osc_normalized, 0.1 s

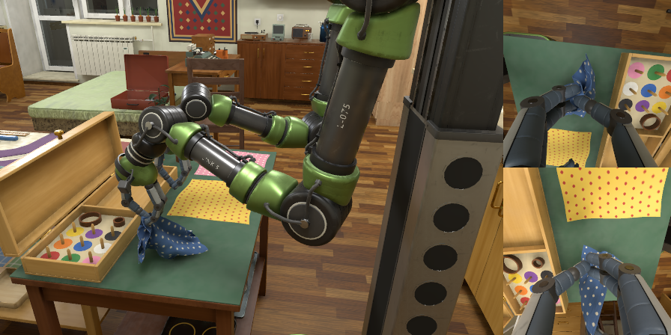R 499 -101 908, 1 1 -100, -100 1 -1, 0, tips 0 -4 143, 12 7 146, -12 7 146. L 513 77 907, 0 0 -100, 100 -1 0, 0, tips 0 -10 139, 12 -19 145, -12 -19 145. Base. Camera 178 773 1371, 11 -90 -42, -99 -13 1

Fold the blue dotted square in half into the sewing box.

[-0.006, 0.003, -0.005, 0.000, 0.000, 0.000, 1.00, 0.000, -0.014, 0.004, 0.000, 0.000, 0.000, 0.000, 0.000, 0.000, -0.019, 0.009, -0.015, 0.000, 0.000, 0.000, 1.00, 0.000, 0.000, 0.000, 0.000, 0.000, 0.000, 0.000, 0.000, 0.000, 0.000, 0.000, 0.000]
